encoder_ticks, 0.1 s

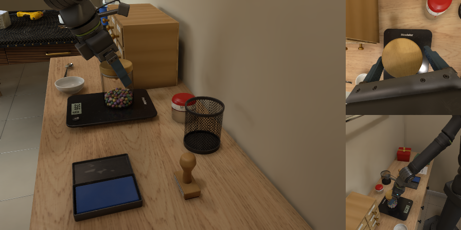R joints 9 29 105 -24 24 42, 546 -120 104, 38 -23 -90, -51 -86 1, 98. Camera -2 -553 376, 78 39 -49, 46 -89 2
2149,2380,3237,1769,2319,2525,98

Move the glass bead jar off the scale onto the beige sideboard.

2138,2391,3279,1531,2236,2770,98
